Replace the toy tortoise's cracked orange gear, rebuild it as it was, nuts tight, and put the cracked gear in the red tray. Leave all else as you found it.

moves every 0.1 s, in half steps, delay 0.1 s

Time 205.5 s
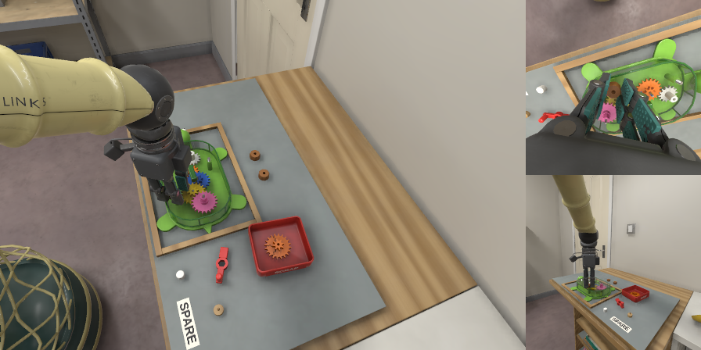C554 R462625333500600500529500596021e411502245

R500500500498602500500
R500500500498602500500e447466575
R500500500500602500500
R500500500500602500500e448474579
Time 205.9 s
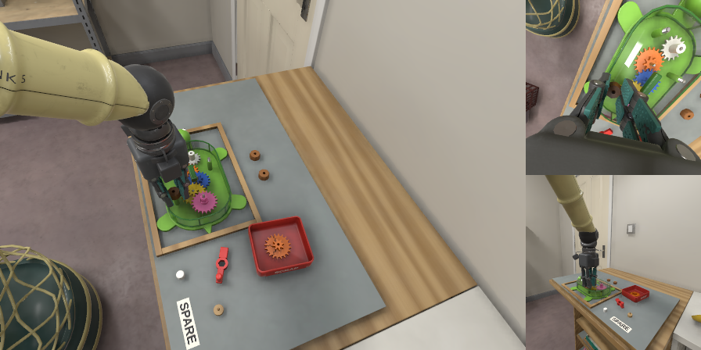C554 R462625333500600500588500547021e401494259

R500500500500602500500
R500500500498602500500e448486581
R500500500498602502500
R500500500500602500500
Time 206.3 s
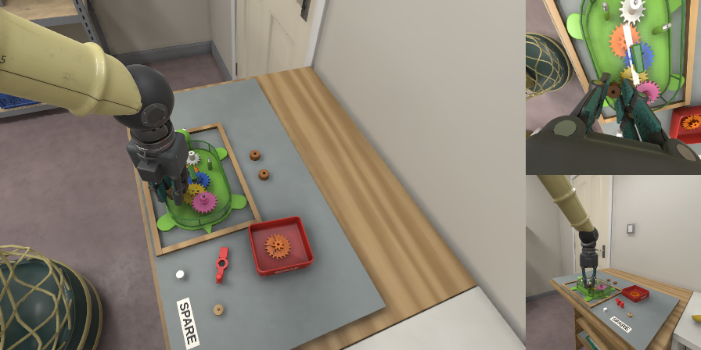C554 R462625333500600500596500472021e389489276

R500500500500596500500e454498580
R500500500498560500500
R500500500498520500500
hold
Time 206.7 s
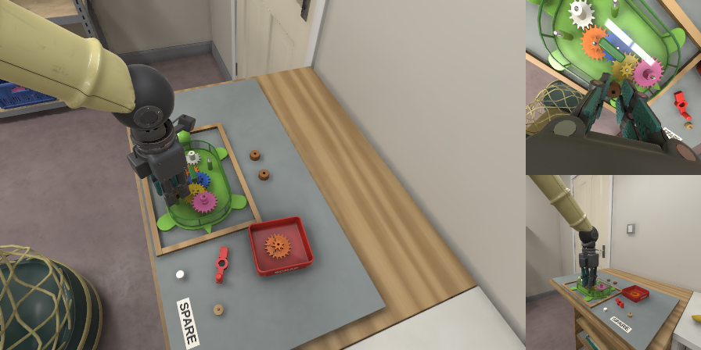C554 R462625333500600500566500425021e380488291

hold
R500500500500500500511
hold
hold
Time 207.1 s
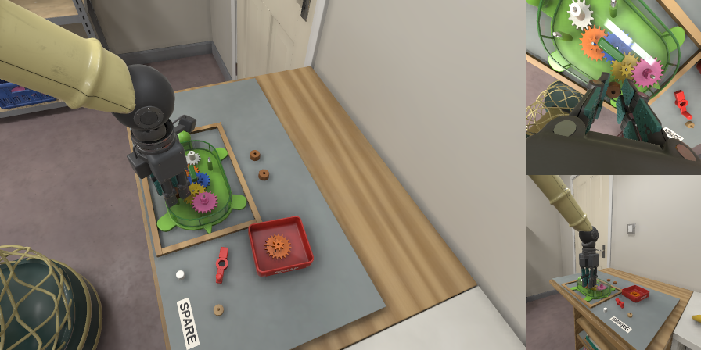C554 R462625333500600500566500425023e380488291

hold
R500500500498492500500
R500500500498454500500e522500462
R500500500500414500500
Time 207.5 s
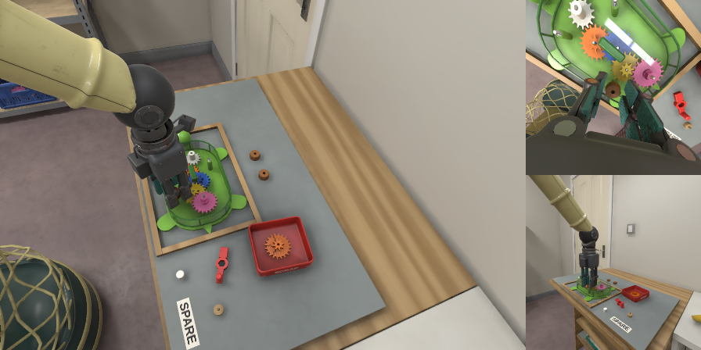C554 R462625333500600499571500429032e380489292

R500498498502396500500
R498498500500394500500e552508415
R498500502500394500500
R500500500500394500500e554520419
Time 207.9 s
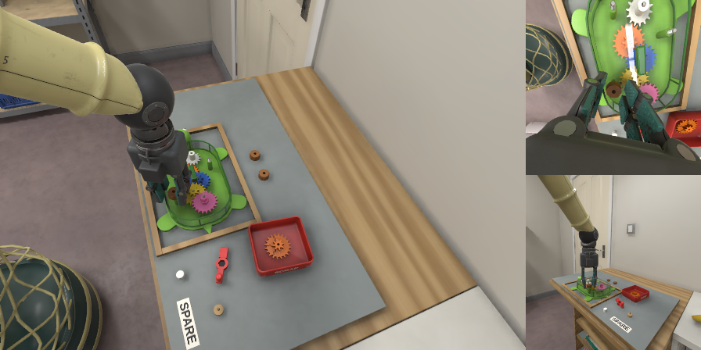C554 R462625333500600500600500499032e390489275

R500500500500394500500
R500500502500394500500e556530423
R500500502500394500500
R500500500500394500500e555540427
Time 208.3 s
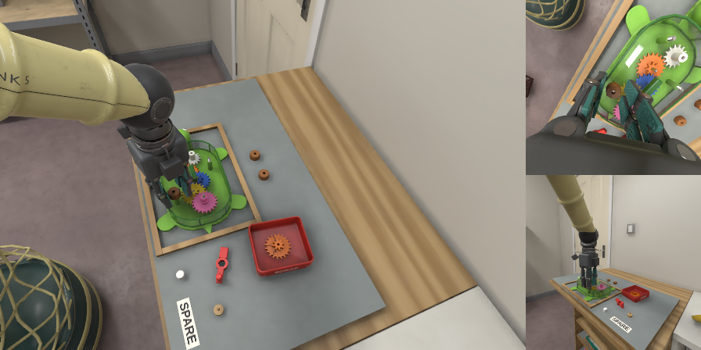C554 R462625333500600500569500572032e402494258

R498500500500394500500
R500500500500396500500e551548435
R500500500500396500500
R500500500500394500500e546550444
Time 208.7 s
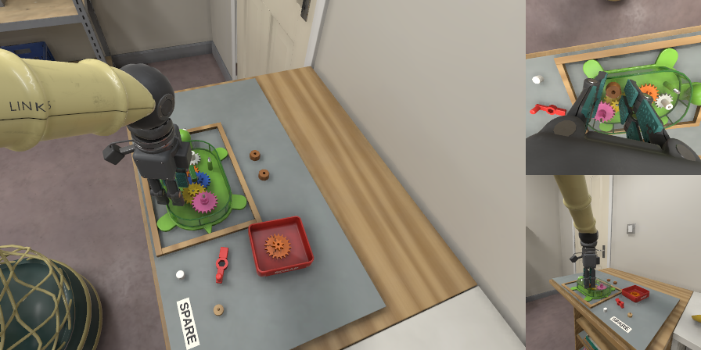C554 R462625333500600500496500600032e413504243

R498500502500394498500
R500500502500394498500e540552456
R500500500500394500500
R500500500498394500500e538552463
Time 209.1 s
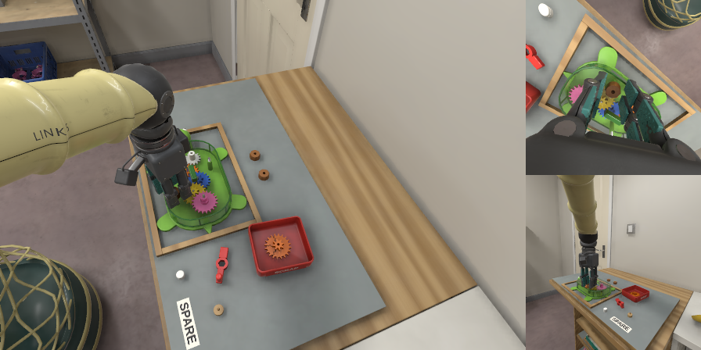C554 R462624333500600500425500566032e422514232

R498500500498394500500
R498502502500394500500
R500500502500394500500e527546474
R500500500500394500500
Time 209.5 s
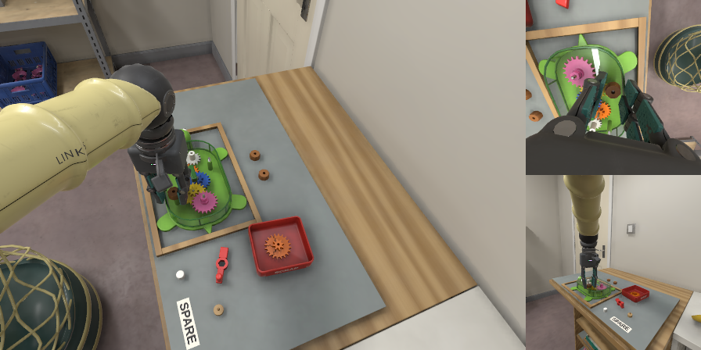C554 R462625333500600500400500491032e430525225

R500502500500394500500e524544480
R498500502500394500500
R498498502500394498500e520538484
R498500500500394498500
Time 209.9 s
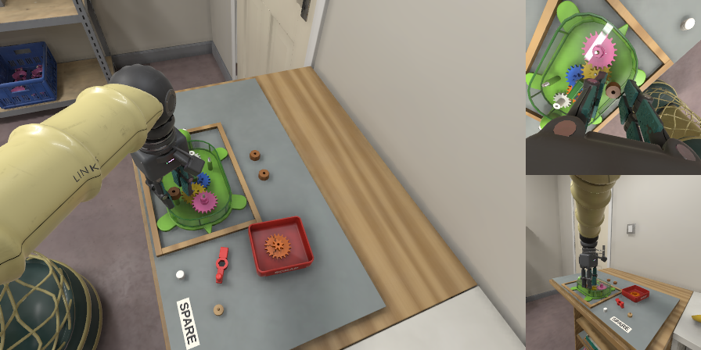C554 R462625333500600500437500422032e435534221

R500500500498392500500e517536488
R500500500498394500500
R500500502500394500500e515534489
R498500502500394500500
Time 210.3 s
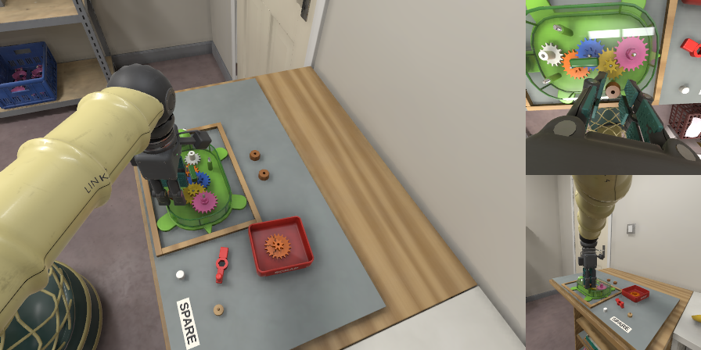C554 R462625333500600500513500401032e438542218

R500502500500396500500e513530491
R500500502500402500500
R500500500500436500500
hold
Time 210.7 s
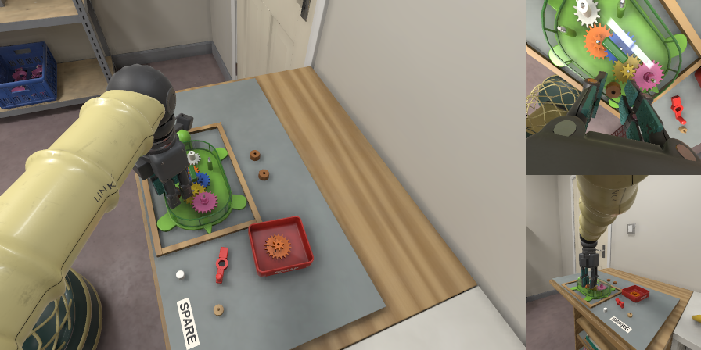C554 R462625333500600500573500431032e441548216

hold
R498500500500500500500
hold
R500498500500500500468
R500498502
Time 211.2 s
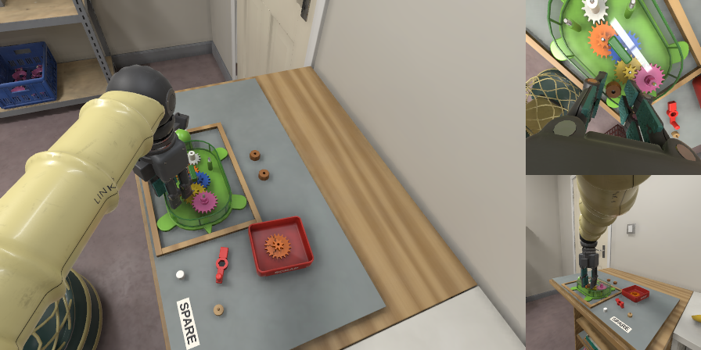C554 R462625333500600500580500439032e441548216

hold
hold
R500500500500506500500
R500500500500538500500e498496502
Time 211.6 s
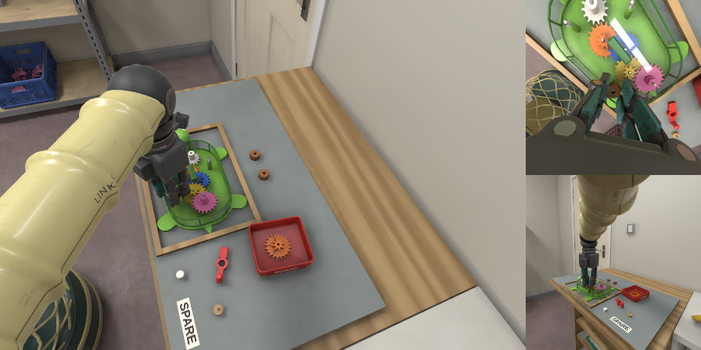C554 R462625333500600500579500439022e441548216

R500500500500578500500
R500500500500600500500e489476507
R500500500500604500500
R500500500500606500500e487470509
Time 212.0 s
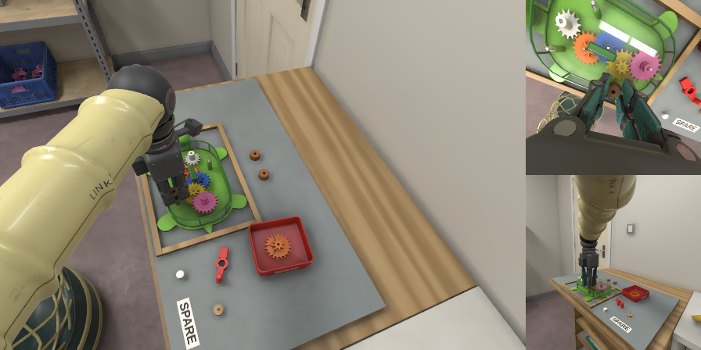C554 R462625333500600500541500409021e440545217

R500500500500608500500
R500500500500606500500e487470511
R500500500500606500500
R500500500502606500500e483466512
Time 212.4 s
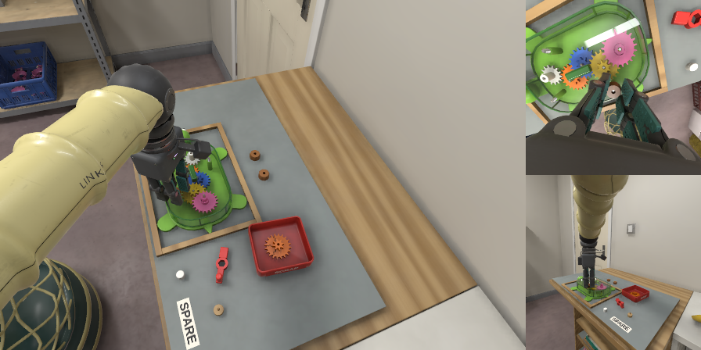C554 R462625333500600500463500407021e437538219

R500500500502608500500
R498500500500608500500e478462516
R498500500500606500500
R500500500500606500500e476458522
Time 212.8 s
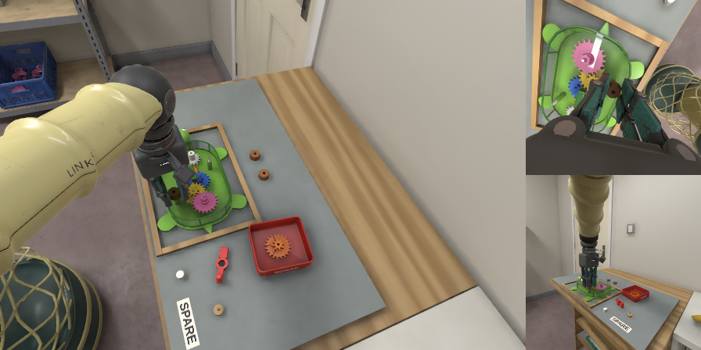C554 R462625333500600500411500454021e433530222

R500500500500606500500
R500500500500606502500e473454530
R500500500500606502500
R500500500500606500500e466452535
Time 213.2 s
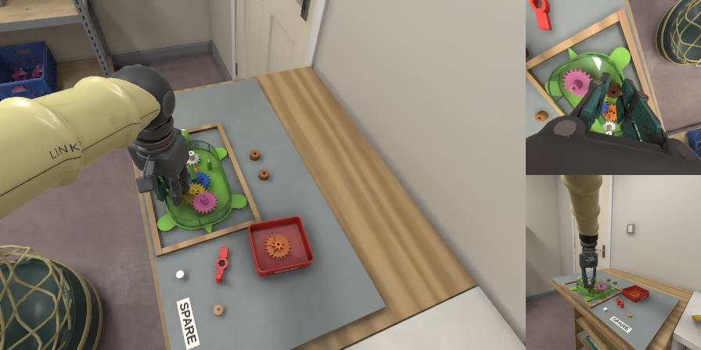C554 R462625333500600500409500542021e427521227

R500500502500608500500
R500500502500608500500e462450545
R500500500500606500500
R500500500500606502500e457452554
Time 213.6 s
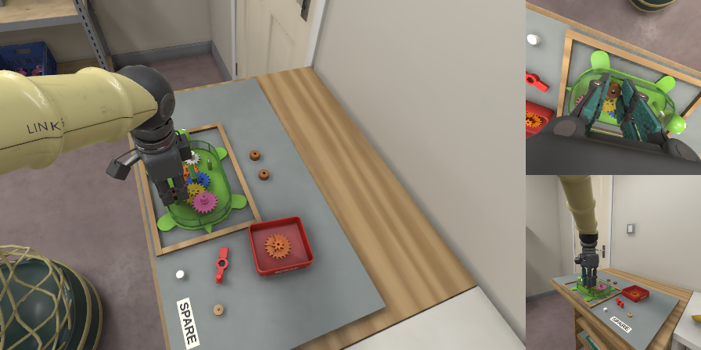C554 R462625333500600500459500591021e419510236

R500500500500606502500e454454558
R500500500500606500500e452456562
R500500500498606500500
R500500500498606500500e447460573
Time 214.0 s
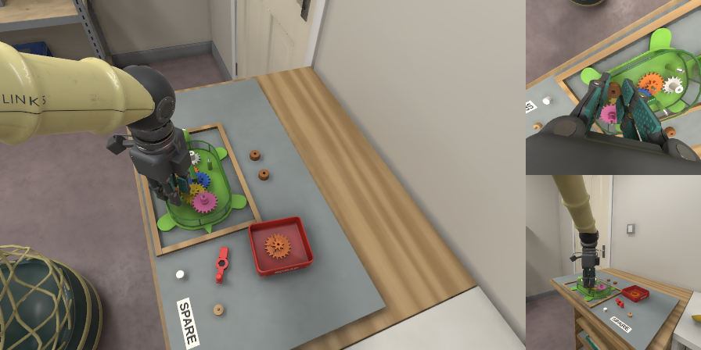C554 R462625333500600501546500589021e409500248

R500500500500606500500
R500500500500606500500e444470579
R500500500498606500500
R500500500498606500500e446480585
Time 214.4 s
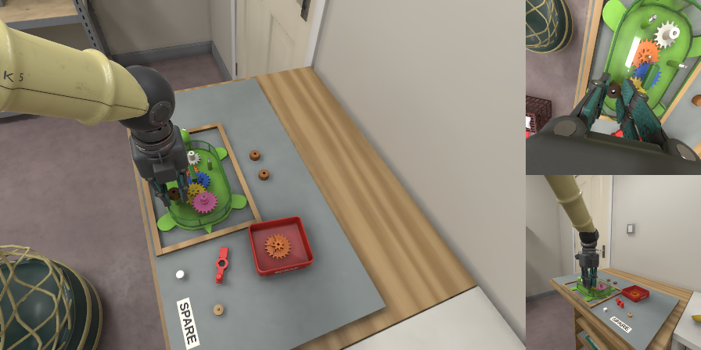C554 R462625333500600501596500527021e397492264

R500500500498604500500
R500500500500570500500
R500500500500528500500
hold
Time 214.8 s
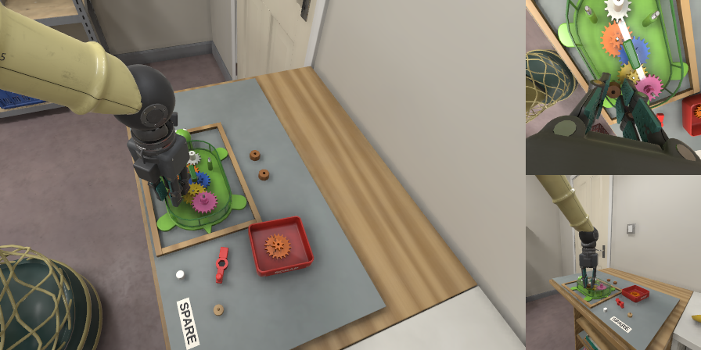C554 R462625333500600500592500460021e387489280

hold
R500500500500546500500e479498534
R500500500500584500500
R500500500498562500500e469500551
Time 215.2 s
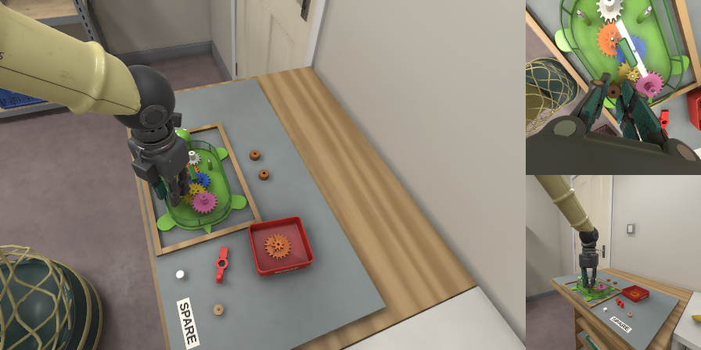C554 R462625333499600501584501446021e385488283

hold
R500500498500506500500
hold
R500500500500502500510
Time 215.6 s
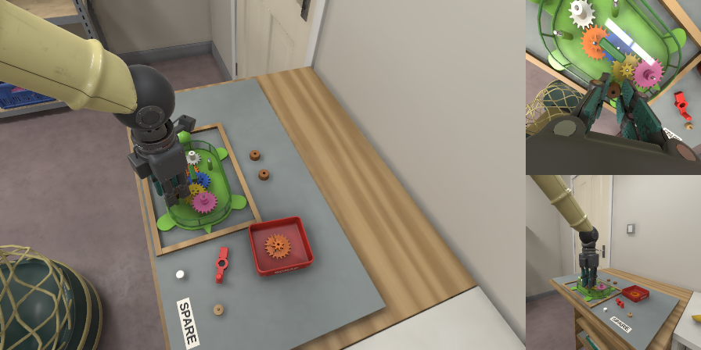C554 R462625333500600500567500426022e382489289

hold
hold
hold
hold
hold
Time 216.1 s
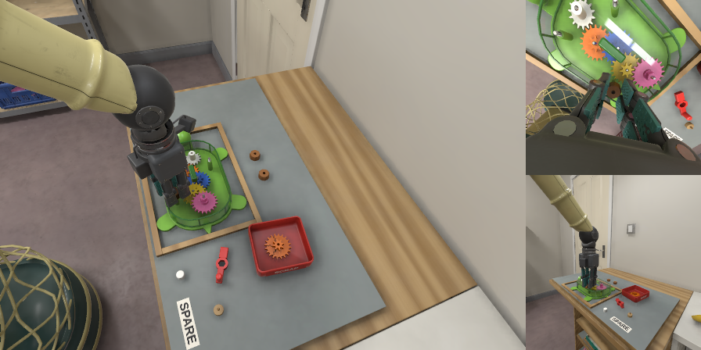C554 R462625333500600500567500426023e382489289

hold
hold
R500496500
R500486500e483496512
R502474500500496500500e469494525
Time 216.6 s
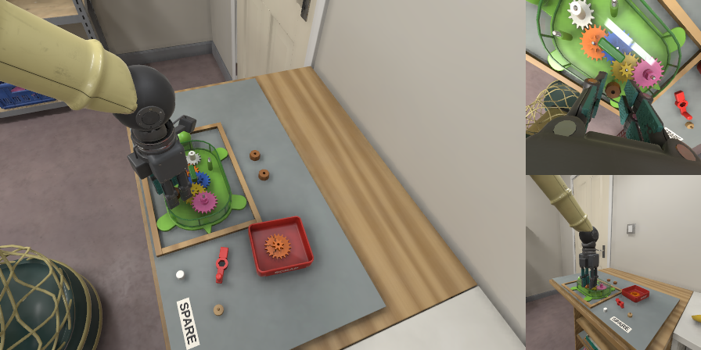C554 R462625333500600500566500425032e382489289

R510468505498470498500e478496520
R519472512498440500500e507500489
R537484516500420500500e546508458
R548494521500410500503e572518445
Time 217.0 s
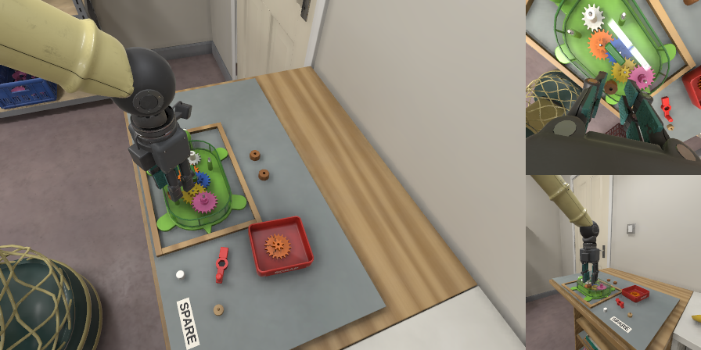C554 R463619334500600500577499437032e379488291

R552498525500408500503e580526443
R552500527500406500500e580532445
R554500525500406498500e579536449
R554500523500406498500e577540453
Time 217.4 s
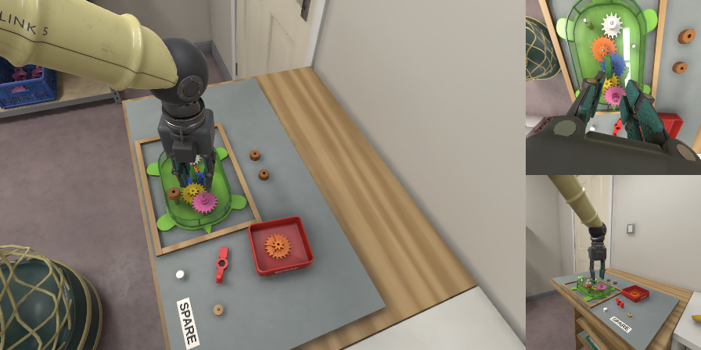C554 R475618340500600500600500508035e395493279

R552500525500406500500e574546457
R550500527500406500500e572550461
R552500525500406500500e568552466
R552500525500406498500e565556472
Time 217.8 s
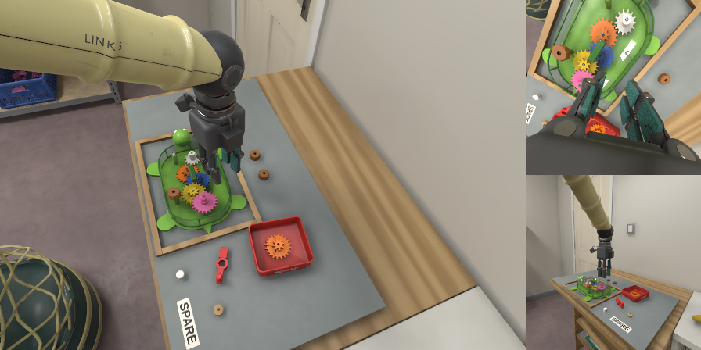C554 R487618345500600499569501572035e412503270

R552504525500406498500
R552508525500406500503
R550514525500406500500
R546522523502406500500e555564491
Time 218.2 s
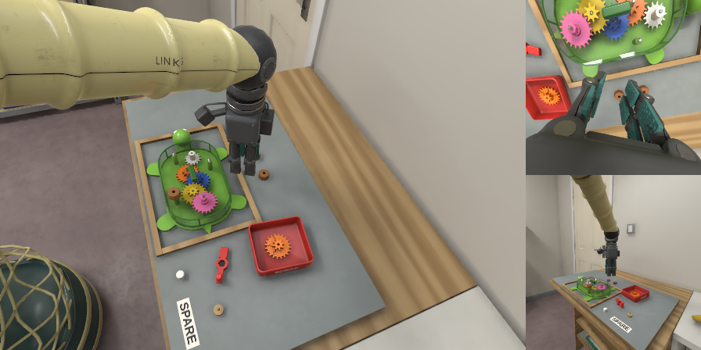C554 R498619351500600499505501600036e425516266

R536534520502406498500e551564489
R529542515500410498500e543560492
R517540510500426498500
R508532505500444498500
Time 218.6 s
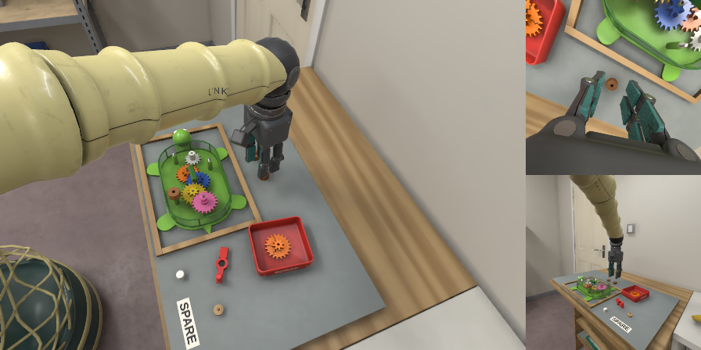C554 R507626355500600500439500579038e436530265

R500516500500468498500
R498504502
hold
hold
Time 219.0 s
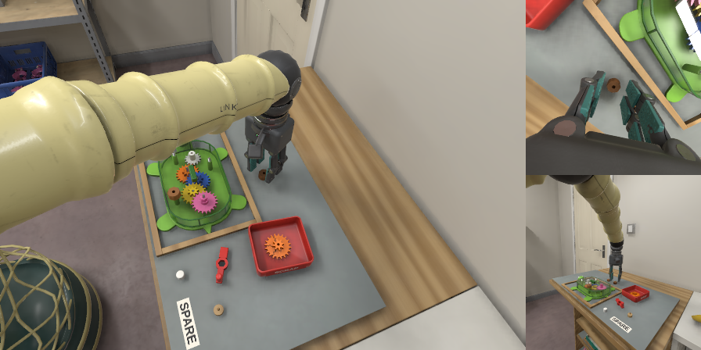C554 R508630355500600500420500560038e439534264

hold
R500518500
R500532502
R500530502
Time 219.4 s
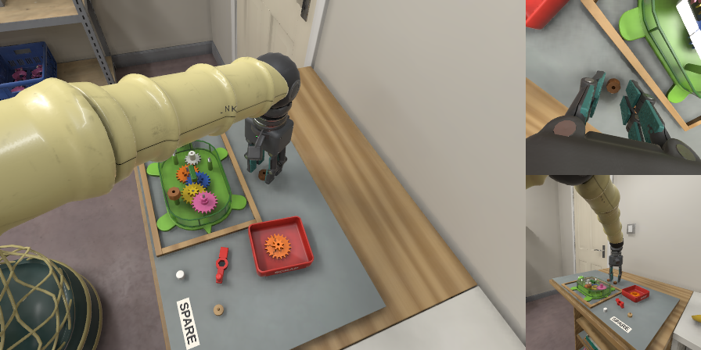C554 R508632355500600500420500560038e439534264

R498514502
R498504502
hold
R500500500500500500462
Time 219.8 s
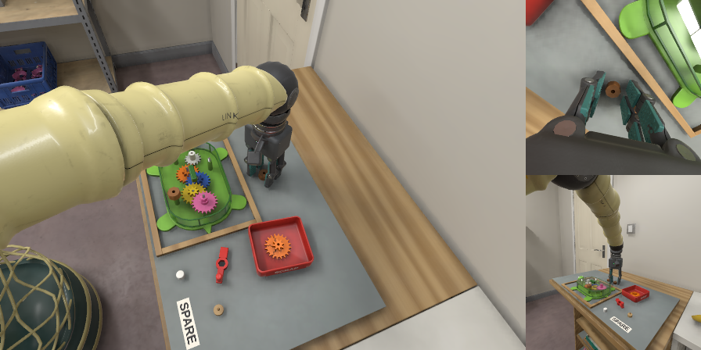C554 R508635356500600500420500560038e440536265

hold
hold
hold
hold
hold
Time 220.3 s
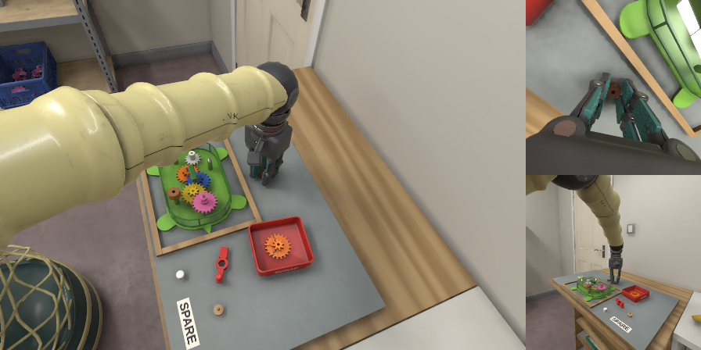C554 R508636355500600500420500560021e440536265

R498480500
R498462500500494500500e497492490
R498458502500468500500
R496466500500440500500
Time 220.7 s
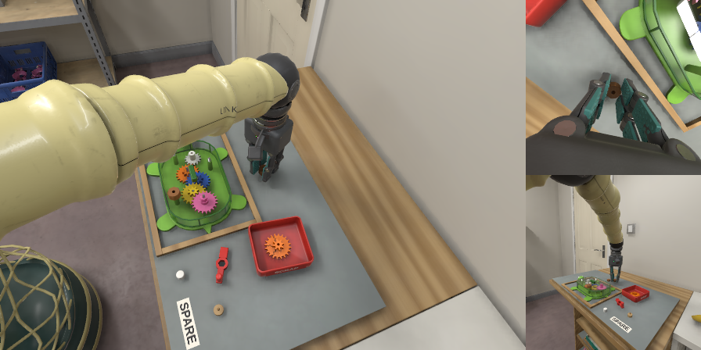C554 R508630356500600500417500556021e439535264

R492468501500422500500
R486464501498412500500e508510475
R480464502498408500500e509512471
R474472503500408500500e507510471
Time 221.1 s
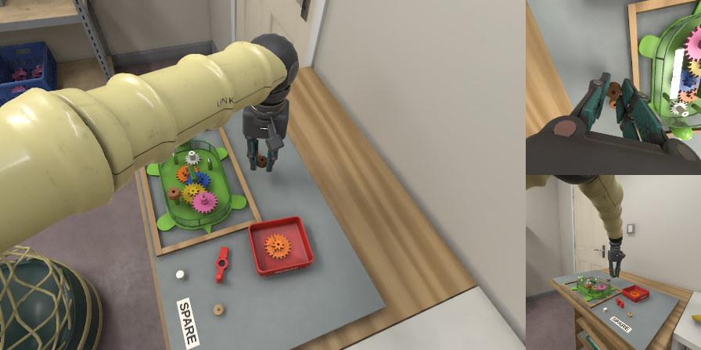C554 R506623356500600500400500499021e440536259

R468480503500408500500e505510472
R464484503500406500500e504508474
R462488502498406500500e506512475
R462492502498408500500e508514475
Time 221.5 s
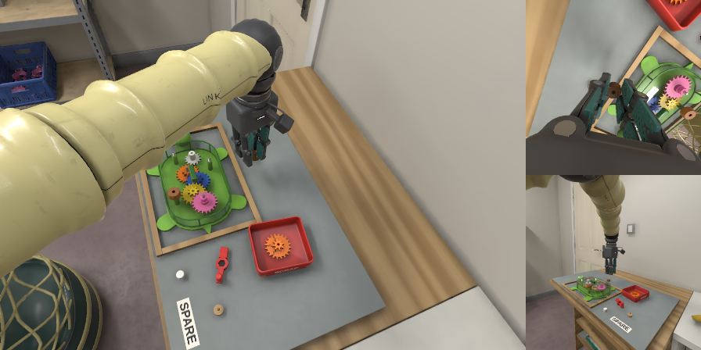C554 R500619356500600500419501441021e441537253

R460496502500408502500e508516477
R459496504500406502500e508516479
R459498504500406500500e508518481
R460500502500408500500e508518481
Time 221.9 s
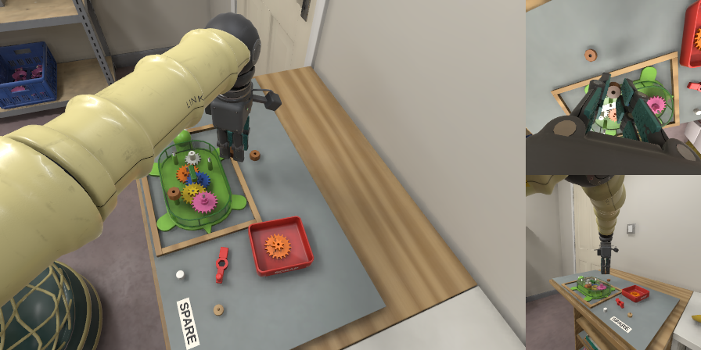C554 R490617357500600500486500401021e443541247

R460502502500408500500e510520483
R459502504500408500500e510518485
R462504502498408500500e509520487
R466510503498410500500e509524489
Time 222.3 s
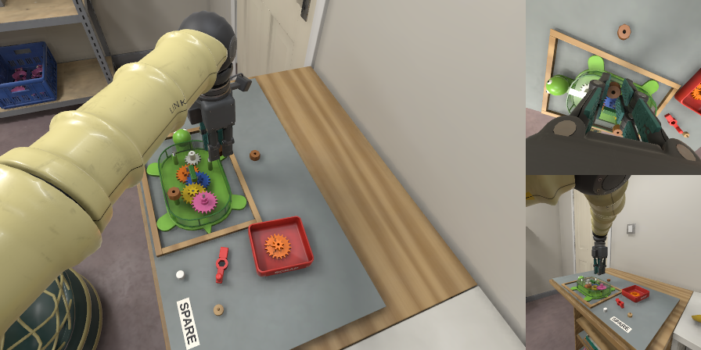C554 R481618357500600500554500416021e445544243

R476518502500424500500
R488518501500442502500
R494510501500468502500
R498504502500490500500
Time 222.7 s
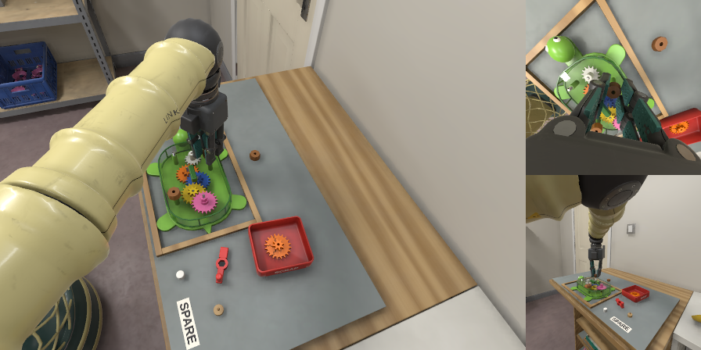C554 R477621357500600500588500453021e447549241

hold
hold
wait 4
R500502498
R500508498
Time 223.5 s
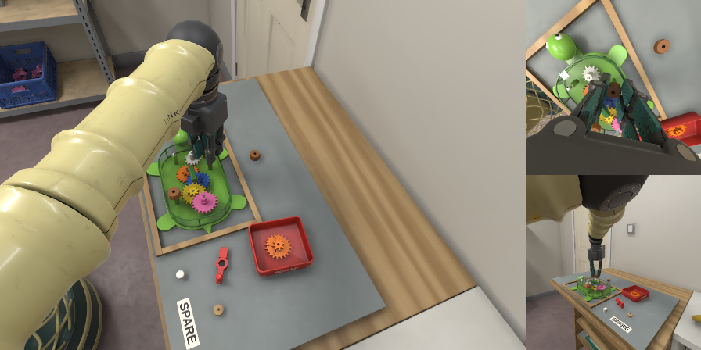C554 R477621357500600500589500454021e447549241

R500510498
R500510500
R500510500
R500510500
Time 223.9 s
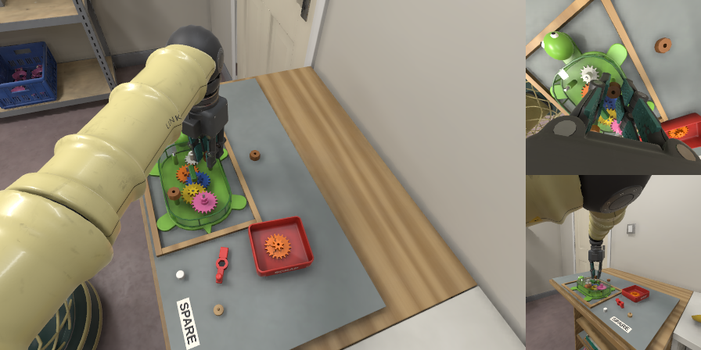C554 R477623357500600500589500454021e447550241

hold
hold
R500502500500542500500e498494502
R500502500500586500500
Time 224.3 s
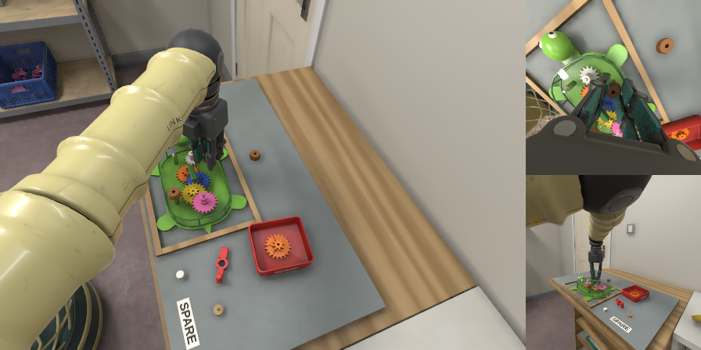C554 R477625357500600500589500455021e447550241

R500502500500602500500e489474507
R500502500500604500500
R500502500500604500500e487472507
R500502500502604500500
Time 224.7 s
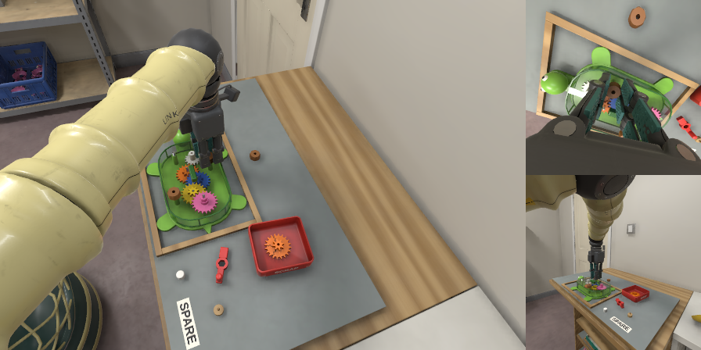C554 R477625357500600500538500408021e445545243

R500502500502602500500
R500500498500602500500e483470510
R500500500500602500500
R500500500500604500500
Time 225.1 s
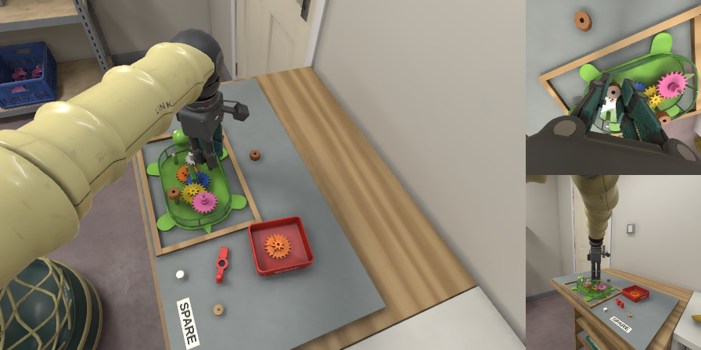C554 R477625357500600500462500407021e442538245

R500500500500604500500e480464516
R500500500500602500500
R500500498500602502500
R500500498500602500500e474462524
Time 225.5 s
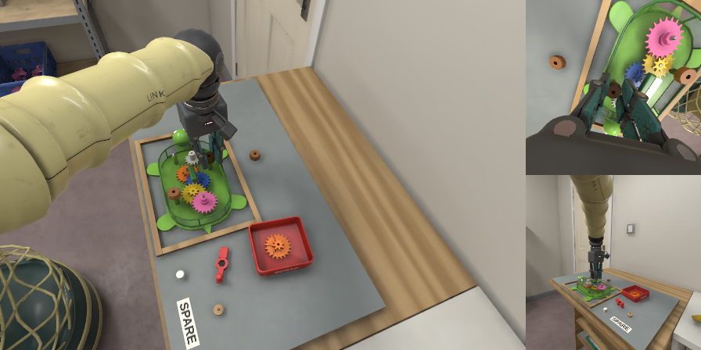C554 R477625357500600500412500452021e437530249

R500500500500602500500
R500500500500604500500e471460529
R500500500500604500500
R500500500500602500500
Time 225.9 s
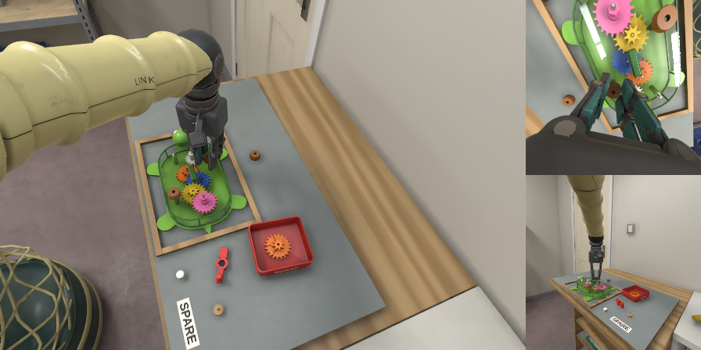C554 R477625357500600500407500537021e431522255

R500500500500602500500e464462539
R500500500500602502500
R500500498500602500500
R500500500500602500500e457464548
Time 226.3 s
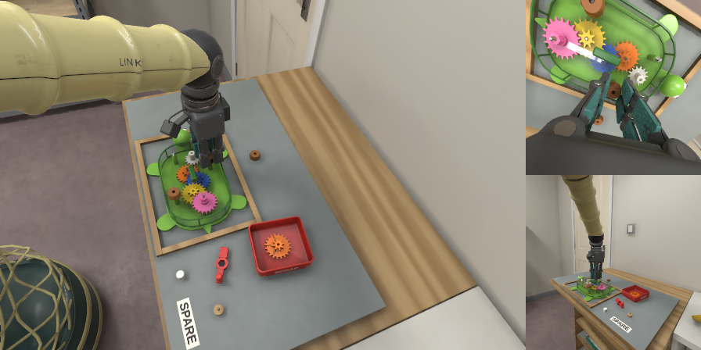C554 R477625357500600500460500592021e423513263

R498500500500602500500
R500500500500602500500e455468554
R500500500500604500500
R500500500500604500500
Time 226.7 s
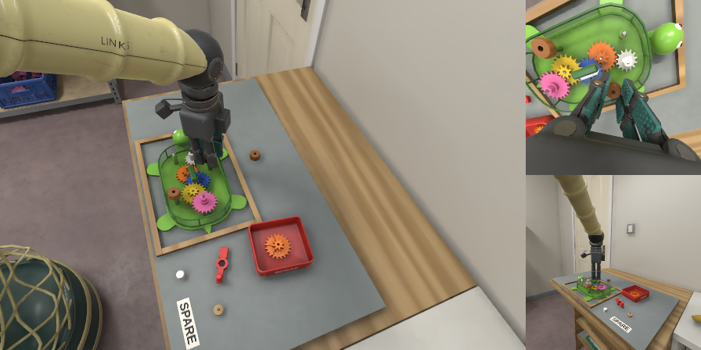C554 R477625357500600500536500593021e414506274

R498500500500602500500e452478560
R498500500500602500500
R500500498500602500500
R500500500500602500500e451492566
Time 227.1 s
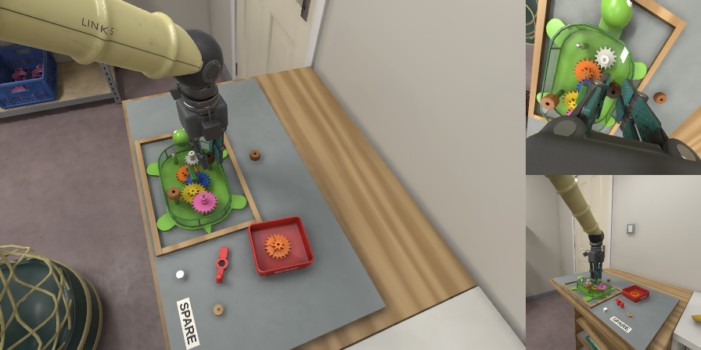C554 R477625357500600500591500541021e403501288

R500500500500602500500
R500500498500602500500
R500500500498602500500e453504570
R500500500498596500500
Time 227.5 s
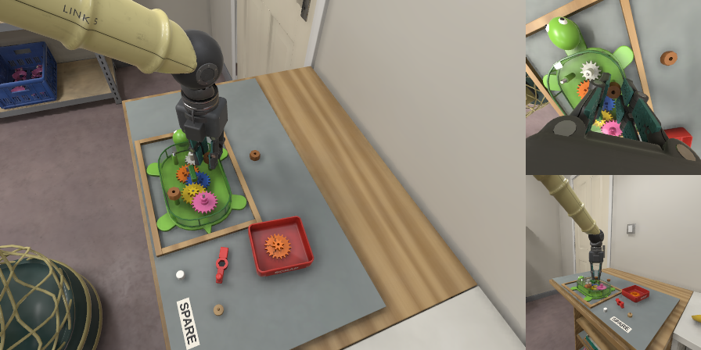C554 R477625357500600501594500465021e392500302

R500500498500558500500
R500500498500520500500
R500500498
hold
